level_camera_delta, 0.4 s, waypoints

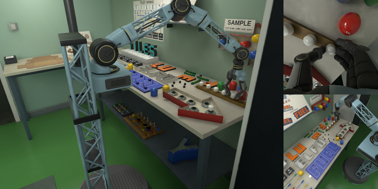R 591 573 1202, 0 100 0, 82 0 -57, 28, tips 0 -27 176, 30 24 178, 0 25 179, -30 23 178. Camera 630, -2 42 91, 100 4 0

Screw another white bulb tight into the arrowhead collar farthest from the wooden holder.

R500499500500500500483t500512495i500496499m500491497r500495498
